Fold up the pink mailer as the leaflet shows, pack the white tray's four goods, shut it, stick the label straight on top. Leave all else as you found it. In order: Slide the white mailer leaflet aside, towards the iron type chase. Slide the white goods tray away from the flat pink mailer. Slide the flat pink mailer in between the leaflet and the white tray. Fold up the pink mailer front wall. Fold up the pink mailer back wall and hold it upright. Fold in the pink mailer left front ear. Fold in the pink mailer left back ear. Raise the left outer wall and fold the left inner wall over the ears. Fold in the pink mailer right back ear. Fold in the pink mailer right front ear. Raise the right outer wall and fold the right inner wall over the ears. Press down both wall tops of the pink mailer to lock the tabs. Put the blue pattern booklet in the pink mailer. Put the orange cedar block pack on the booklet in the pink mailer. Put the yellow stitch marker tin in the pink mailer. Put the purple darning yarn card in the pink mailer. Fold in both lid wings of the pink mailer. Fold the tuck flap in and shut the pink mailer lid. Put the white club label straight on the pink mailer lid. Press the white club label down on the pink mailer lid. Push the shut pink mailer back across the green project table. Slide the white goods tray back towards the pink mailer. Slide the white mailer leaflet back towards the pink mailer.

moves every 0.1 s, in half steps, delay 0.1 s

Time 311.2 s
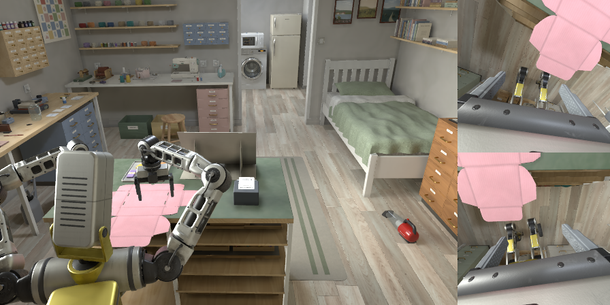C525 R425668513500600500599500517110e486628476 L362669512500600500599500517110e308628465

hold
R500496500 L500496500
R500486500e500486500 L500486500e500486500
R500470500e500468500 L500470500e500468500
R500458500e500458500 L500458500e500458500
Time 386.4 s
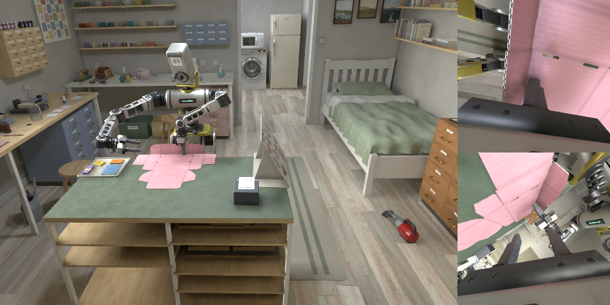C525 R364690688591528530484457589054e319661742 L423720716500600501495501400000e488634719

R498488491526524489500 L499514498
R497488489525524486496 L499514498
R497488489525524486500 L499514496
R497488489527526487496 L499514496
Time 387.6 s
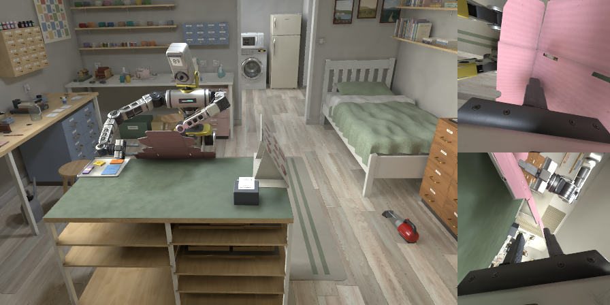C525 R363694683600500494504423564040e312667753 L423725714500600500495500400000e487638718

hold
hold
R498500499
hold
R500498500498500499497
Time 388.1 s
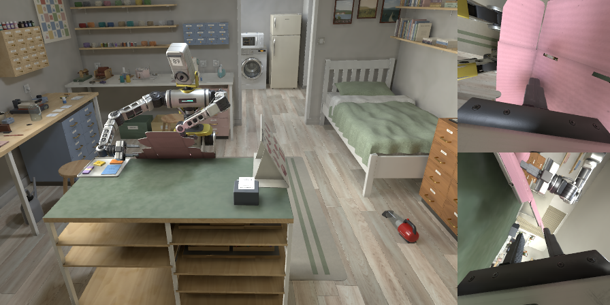C525 R363694683600500494504423564040e312668753 L423725714500600500495500400000e487638718

R503496503494498500500
R504494507489498501496
R508492508485498502500
R512490510484496504500
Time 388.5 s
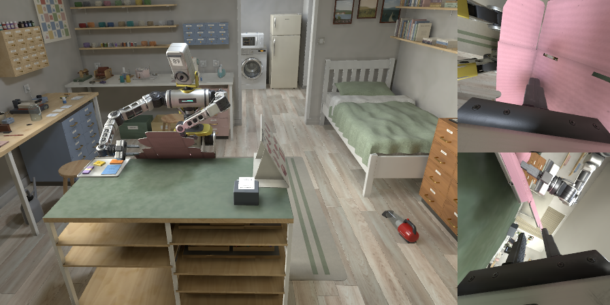C525 R363693684600501495504427568033e312667754 L423725714500600500495500400000e487638718

R525492507488494507500
R539496502493492509500
R554500498497490510500e509490482
R563500497500490508494e513490477
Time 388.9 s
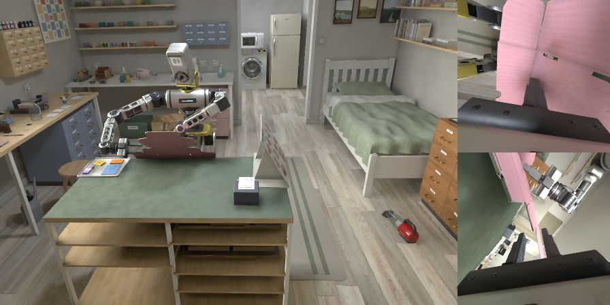C525 R370692685600506500504433574033e312665752 L423725714500600500495500400000e487638718

R563500497500494506500
R557502497501496504491
R546500498
R536500497
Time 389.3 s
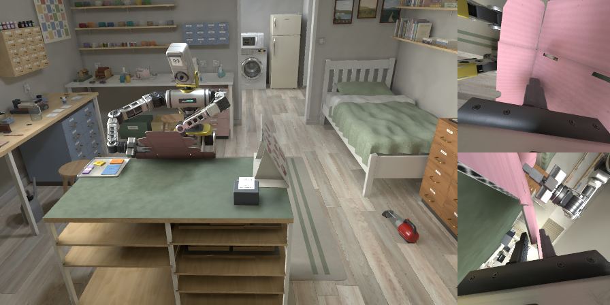C525 R383692684599510505503433574024e315665749 L423725714500600500495500400000e487638718

R519500499
R506500500
hold
R500500500500500500476
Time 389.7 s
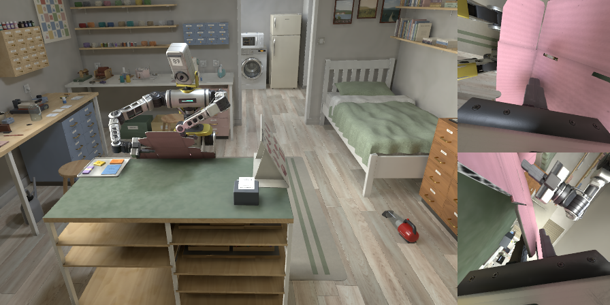C525 R387692684599510505503433574024e315666748 L423725714500600500495500400000e487638718

hold
hold
hold
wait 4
L499482502
